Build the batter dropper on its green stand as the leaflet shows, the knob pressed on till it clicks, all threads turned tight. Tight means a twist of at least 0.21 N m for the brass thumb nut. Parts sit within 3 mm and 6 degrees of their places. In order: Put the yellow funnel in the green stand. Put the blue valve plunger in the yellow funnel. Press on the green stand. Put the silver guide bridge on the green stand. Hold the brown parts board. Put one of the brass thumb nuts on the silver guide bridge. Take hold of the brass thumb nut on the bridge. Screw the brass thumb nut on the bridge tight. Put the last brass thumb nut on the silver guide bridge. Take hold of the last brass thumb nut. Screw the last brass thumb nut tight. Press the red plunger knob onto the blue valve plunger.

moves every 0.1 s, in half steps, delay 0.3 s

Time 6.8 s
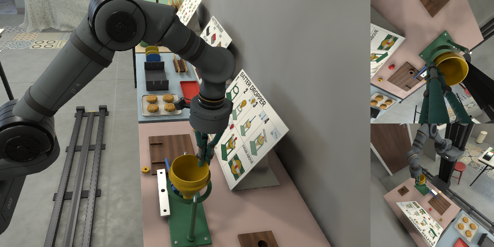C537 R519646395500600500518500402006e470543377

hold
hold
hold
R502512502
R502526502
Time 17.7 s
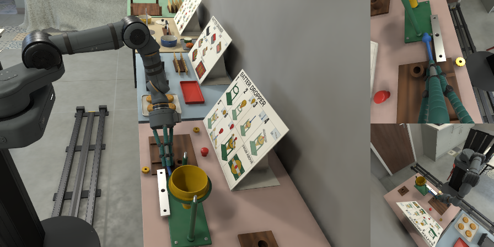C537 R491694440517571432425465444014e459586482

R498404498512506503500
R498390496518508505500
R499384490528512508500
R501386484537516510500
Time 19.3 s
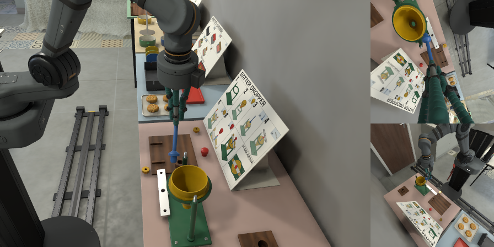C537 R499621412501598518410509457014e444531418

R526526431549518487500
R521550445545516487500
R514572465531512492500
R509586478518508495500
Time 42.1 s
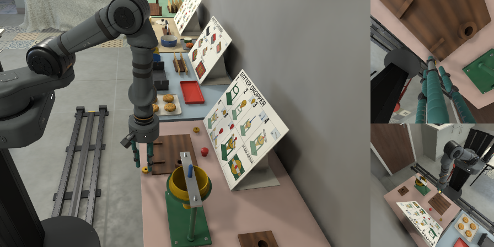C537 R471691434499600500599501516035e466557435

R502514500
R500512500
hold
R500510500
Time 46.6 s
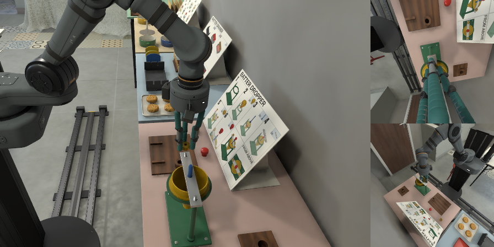C537 R506640407499600500575501567027e455536415

R500502500
R502506502
R502508502
R502510500
R502510500
R502510500
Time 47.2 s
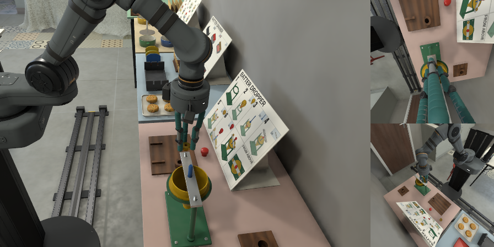C537 R506641407499600500575501567027e456537415

R500510500
R500510500
R500510500
R500510500
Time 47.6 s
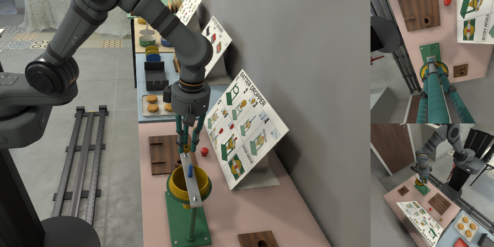C537 R506643407499600500575501567027e457538415

R500510498
R500510498
R502508498
R502504498
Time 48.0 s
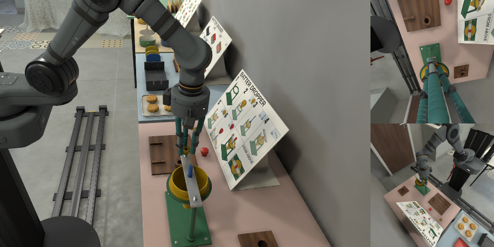C537 R506645407499600500575501567027e458538415

hold
hold
R502502498500522500500
R502502498500550500500
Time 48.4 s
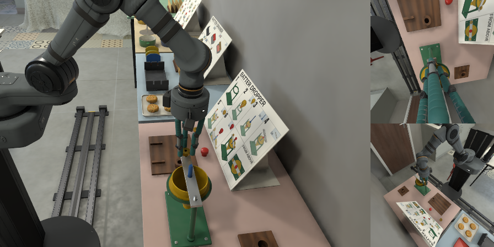C537 R506646407499600500575501567027e459539415

R502502498498578500500
R502502498498598500500
R502502498498608500500
R502502498498610500500
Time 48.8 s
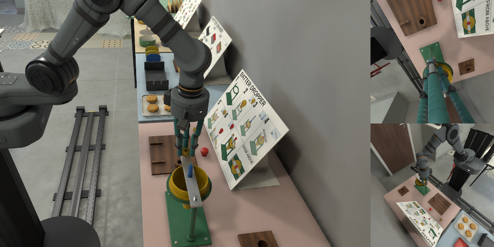C537 R506646407499600500588501547027e459539415

R502502498498610500500
R502502500498608500500
R502502500498608500500e499508516
R502502500500610500500
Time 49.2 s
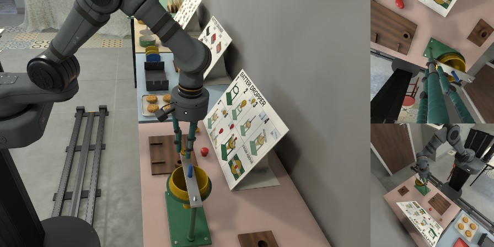C537 R506646407499600500595501470027e458539417

R502500500498610500500
R502500500498608502500
R502500500500608502500
R502500500500608500500
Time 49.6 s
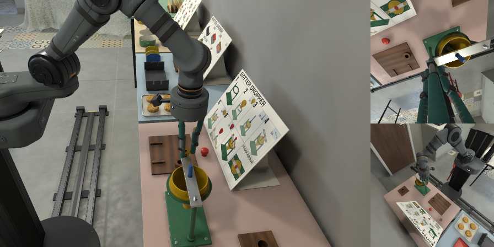C537 R506646407499600500535500406027e458541420

R502500500498608500500
R502500500498608500500
R502500500498608500500
R502500500498608500500
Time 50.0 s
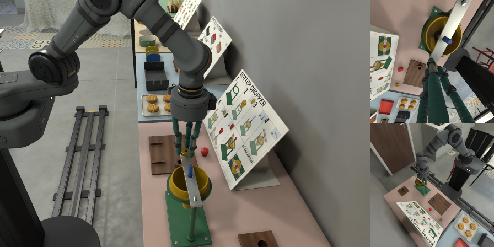C537 R506646407499600500467500406027e458542421

R502500500498608500500
R502500500498610500500
R502500500498610500500
R502500500498608500500
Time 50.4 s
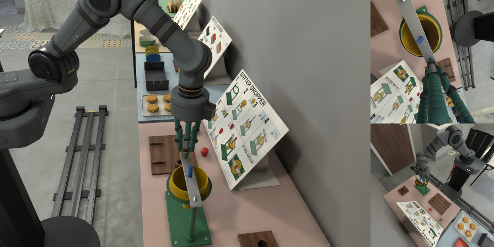C537 R506646407499600500405499468027e457543423

R502500500498608500500e499514510
R502500500498608502500
R502500500498608502500
R502500500498608500500
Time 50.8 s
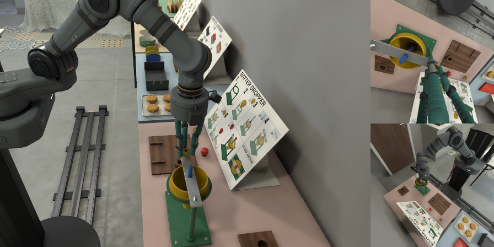C537 R506646407499600501407499538027e457545424

R502500500498608500500
R502500500498604500500
R502500500498586500500
R502500500500564500500
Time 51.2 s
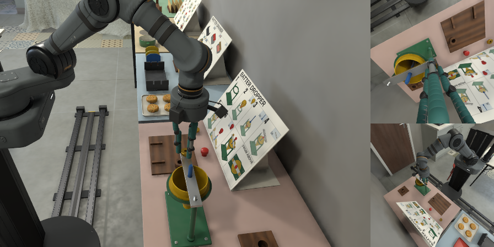C537 R506647407499600500473499596027e456547425

R502500500500536500500
hold
hold
R502500500500498500510
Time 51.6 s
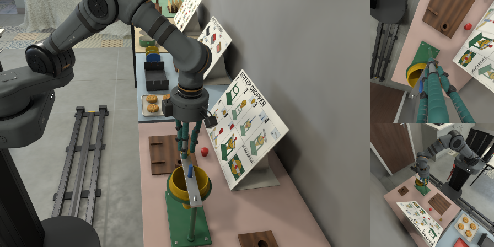C537 R506647407499600500520500598027e456548426

R502500500500494500500
R502500500500476500500
R500500502500452500500
R500500502500422500500
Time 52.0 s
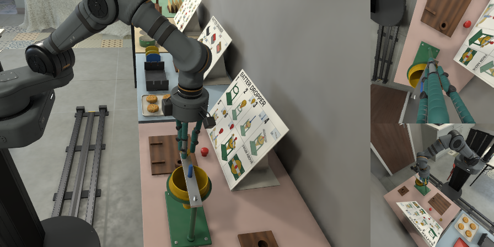C537 R506647407500600500521500598029e456548426

R500500500500398500500
R500502500500386500500
R498502500502386500500
R500500500502384500500
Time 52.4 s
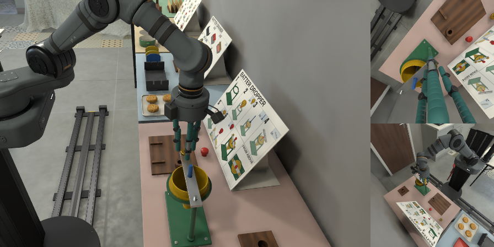C537 R506646407499600500467500594037e456547425

R500500498502384500500
R500502500502384500500
R500502500502386498500e498498498
R500500500500384498500
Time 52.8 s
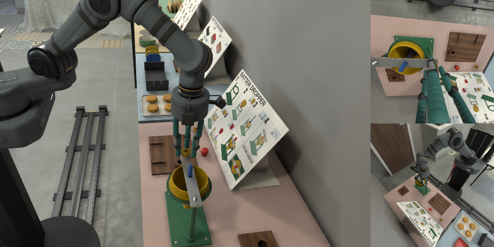C537 R506647407499600500411499546037e457545424

R498500500500384500500
R500500500500384500500
R500502498502384500500
R500502500502384500500
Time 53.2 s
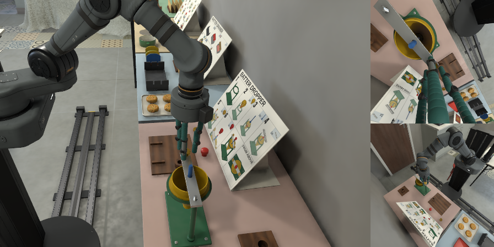C537 R506647407499600500411499453037e457544423

R500500500502384500500
R500500500502384500500
R500502500502386500500
R498502500500384500500
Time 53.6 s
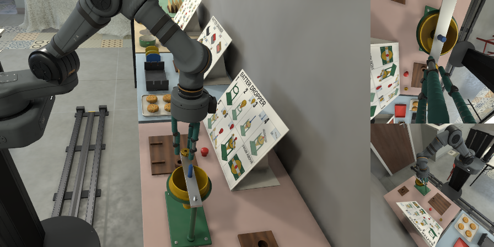C537 R506647407499600500478500402037e458542421

R500500500500384500500
R500500500502384500500
R500502498502384500500
R500502498502384500500
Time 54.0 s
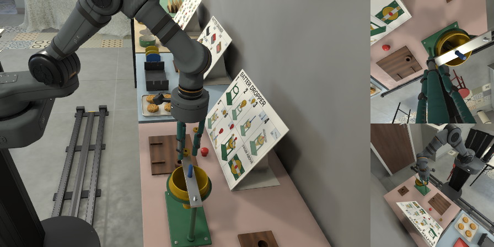C537 R506647407499600500551500414037e458541420

R500500500502384500500
R498500502502384500500
R500500500500390500500
R500500500500408498500
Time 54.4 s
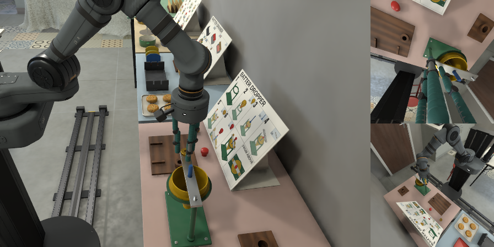C537 R506648407499600500600501494037e459540417

R500502500502432500500
R500500500502462500500
R500500500
hold
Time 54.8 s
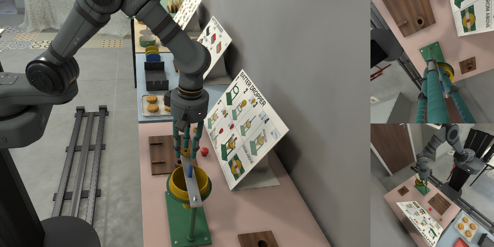C537 R506648407499600500584501554037e459539415

hold
R500500500500502500485
hold
hold
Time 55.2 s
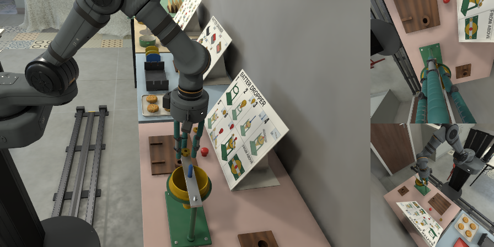C537 R506648407499600500578500563037e459539415

R500500500500504500500
R500500500500522500500e499504510
R500500500500542500500
R500500500498570500492
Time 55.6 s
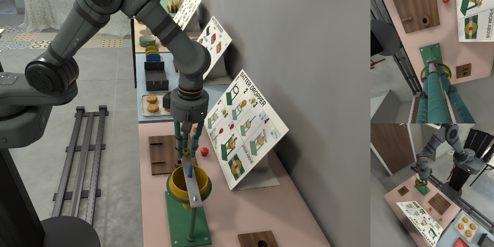C537 R506648407499600500579500562028e459539415

R500500500498594502500
R500500500500606502500
R500500500500608500500
R500500500498608500500
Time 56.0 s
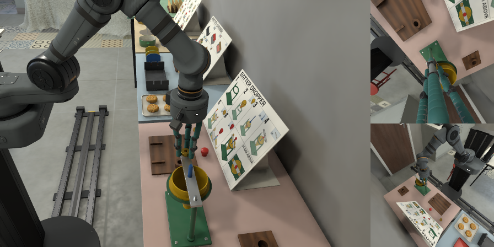C537 R506648407499600500596500527028e459539416

R500500500498608502500
R500500500500608500500
R500500500500608500500
R502500500500606500500
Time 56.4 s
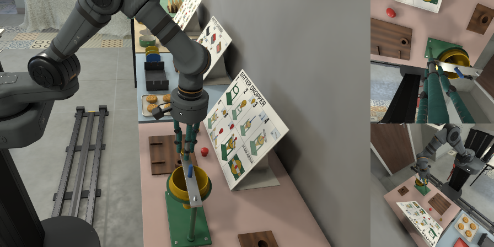C537 R506648407499600500586501450028e459540418

R502500500500608500500
R502500500498608502500
R502500500498608502500
R502500500500608500500
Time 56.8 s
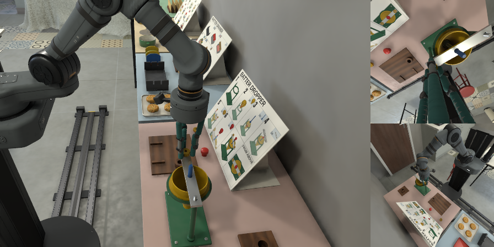C537 R506648407499600500524501403027e458541420

R502500500500608500500
R502500500498606500500
R502500500498608500500
R502500500498608500500
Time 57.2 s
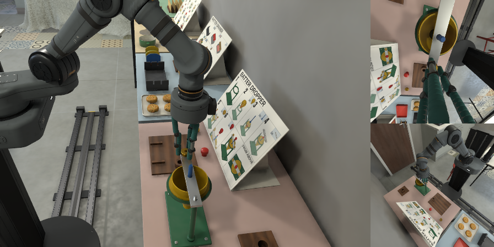C537 R506648407499600500447500415027e458543421

R502500500498606500500
R502500500498606500500e495512512
R502500500498608500500
R502500500498608500500
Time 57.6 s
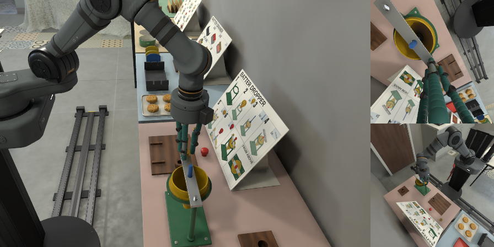C537 R506648407499600501401499488027e458544423

R502500500498608502500
R502500500498608502500
R502500500498606500500
R502500500498606500500
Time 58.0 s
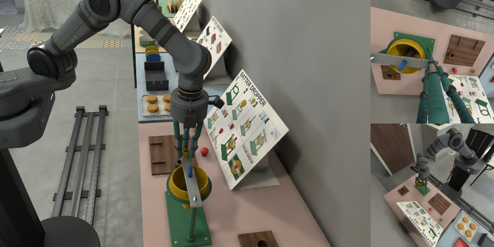C537 R506648407499600501417499556027e457546424

R502500500498604500500
R502500500498586500500
R502498500500564500500
R502498500500536500500
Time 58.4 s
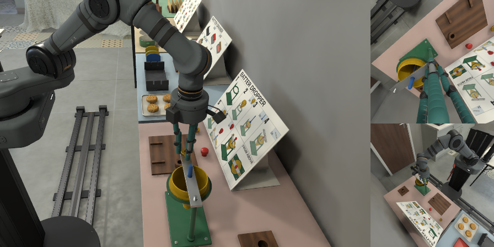C537 R506648407499600500491500600027e456548425

hold
hold
R502498500500498500510
R502498500500494500500
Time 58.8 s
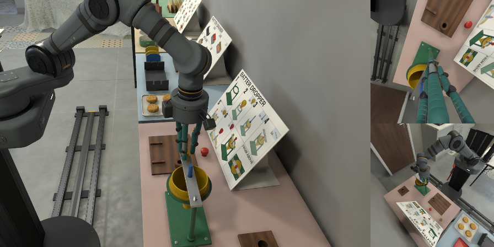C537 R506648407499600500521500598027e456549426

R502498500500476500500
R500500500500454500500
R500502500500422500500
R500500500500396500500
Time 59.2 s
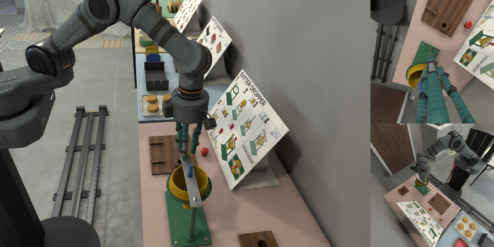C537 R506648407499600500518500598035e456549426

R500500502502386500500
R500500500502386500500
R498502500502384500500
R500500500500384500500e502494498
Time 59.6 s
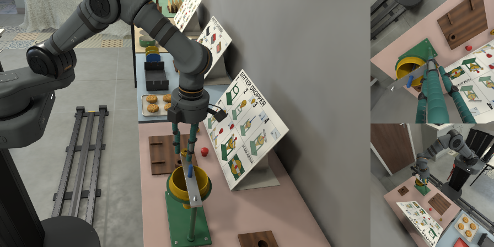C537 R506648407499600500447500585038e457547425

R500500500500384498500
R500500500502384500500
R498500498502384500500
R500500498502384500500
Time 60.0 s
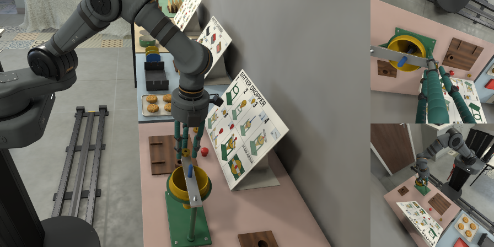C537 R506648407499600500401499516038e457545424

R500500500502384500500
R500500502502384500500
R500500500502384500500
R498500500502384500500
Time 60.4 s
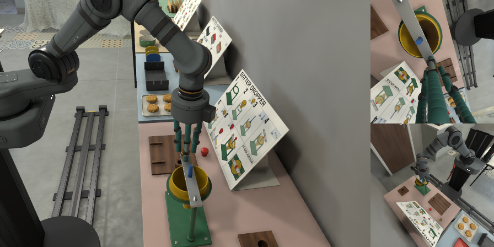C537 R506648407499600500417499444038e458544423

R500500500502384498500e500496496
R500500500502384498500
R500500500500384500500
R500500498500386500500
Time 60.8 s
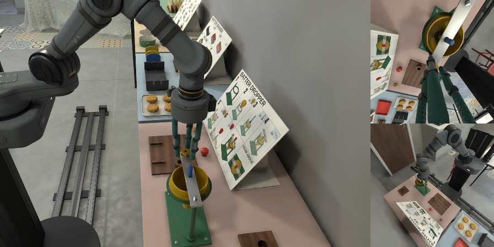C537 R506648407499600500489500401038e458542421

R500500498500384500500
R500500500502384500500
R498500502502384500500
R500500500502386500500
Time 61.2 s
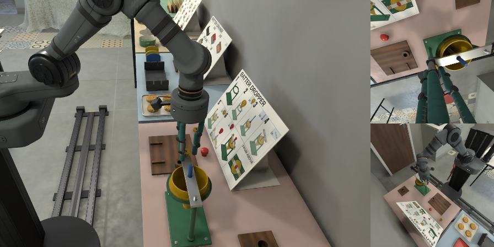C537 R506648407500600500576500435038e459541419

R500500500500384500500
R500500500500388500500
R500500500502408500500
R500500500502432500500
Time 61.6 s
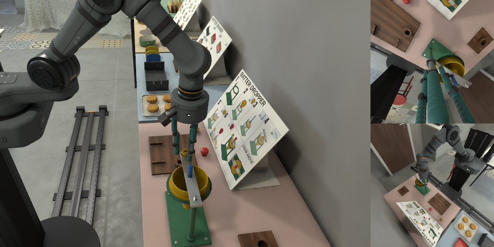C537 R506648407499600500599501516038e459539417

R500500500500462500500
hold
hold
hold
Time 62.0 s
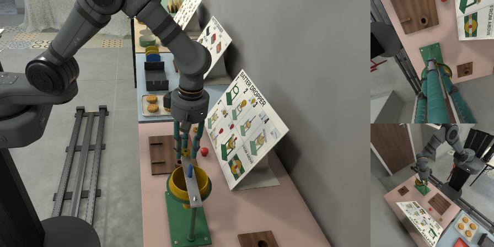C537 R506648407499600500577501563038e459539415

R500500498502502500484
hold
R500500500500502500500
R500500500500506500500
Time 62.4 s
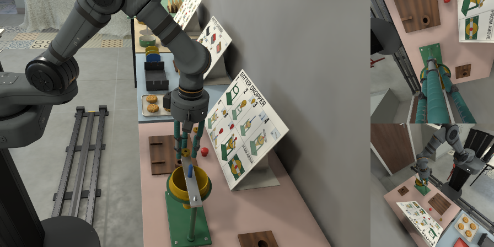C537 R506648407499600500577501564038e459539415

R500500500500522500500
R500500500500542500500
R500500500498570500500
R500500500498594500492
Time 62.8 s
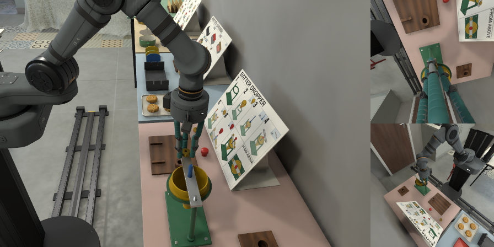C537 R506648407499600500582501557028e459539415

R500500500498604500500e499508516
R500500500500608502500
R500500500498608502500
R500500500498608502500
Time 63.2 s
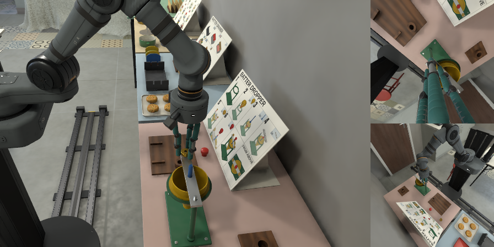C537 R506648407499600500600501498028e459540417

R500500500500608500500
R500500500500608500500
R502500500498606500500
R502500500498608500500
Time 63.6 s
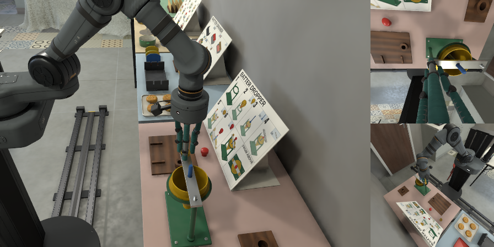C537 R506648407499600500568501427028e459541419

R502500500500608502500
R502500500500608500500
R502500500498606500500
R502500500498606500500
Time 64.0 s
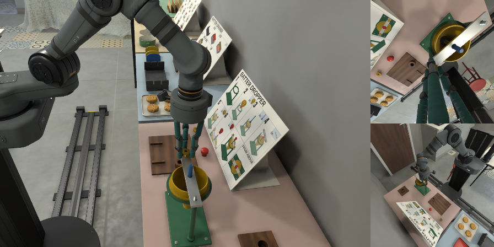C537 R506648407499600500504500400028e458542420

R502500500498608500500
R502500500498608500500
R502500500498608500500
R502500500498608500500
